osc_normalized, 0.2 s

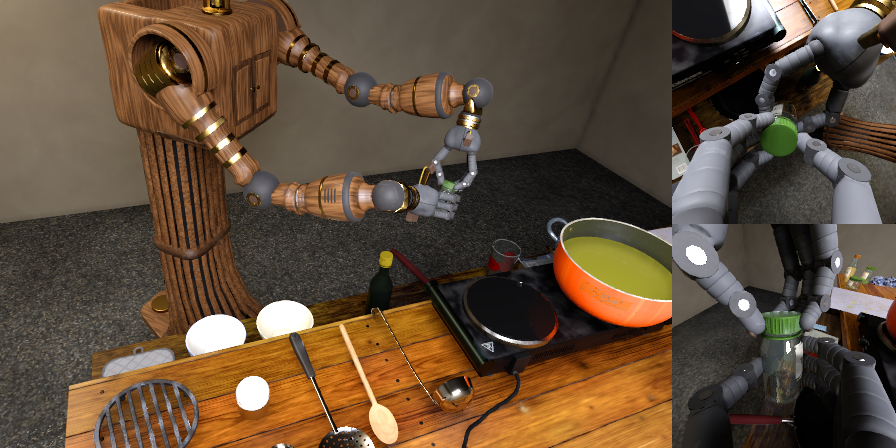R 738 -1 169, 45 81 -38, 89 -41 17, 38, tips 0 -30 144, 23 26 146, 0 25 146, -23 24 146. L 738 30 217, -1 -41 -91, -99 -14 8, 35, tips 0 21 144, 23 -19 146, 0 -31 146, -23 -17 145. Camera 856 -1101 844, -29 76 -59, 91 41 8

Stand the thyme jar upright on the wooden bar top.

[-0.001, -0.002, 0.000, 0.000, 0.000, -0.001, 0.63, 0.000, 0.000, 0.000, 0.000, 0.000, 0.000, 0.000, 0.000, 0.000, 0.000, 0.000, 0.000, -0.001, -0.012, 0.002, 0.000, 0.000, -0.001, 0.69, 0.000, 0.000, 0.000, 0.000, 0.000, 0.000, 0.000, 0.000, 0.000, 0.000, 0.000, 0.000]
